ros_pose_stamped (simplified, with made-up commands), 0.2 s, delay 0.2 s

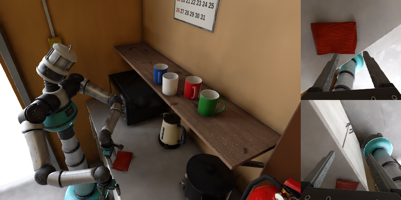R 433 -244 70, -2 16 -99, -98 -20 -1, 80. L 359 -56 82, 5 11 -99, 16 -98 -10, 60. Camera 790 -709 1055, -23 79 -57, 96 29 0
right_pose: {position: {x: 0.4330, y: -0.2441, z: 0.0698}, orientation: {x: -0.773, y: 0.629, z: 0.061, w: 0.056}}
right_gripper: {position: 0.0799}
left_pose: {position: {x: 0.3586, y: -0.0564, z: 0.0820}, orientation: {x: -0.995, y: -0.078, z: -0.032, w: 0.053}}
left_gripper: {position: 0.0599}

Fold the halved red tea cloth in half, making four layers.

right_pose: {position: {x: 0.4281, y: -0.2445, z: 0.0961}, orientation: {x: -0.773, y: 0.629, z: 0.061, w: 0.056}}
left_pose: {position: {x: 0.3560, y: -0.0532, z: 0.1078}, orientation: {x: -0.996, y: -0.074, z: -0.044, w: 0.038}}
left_gripper: {position: 0.0699}
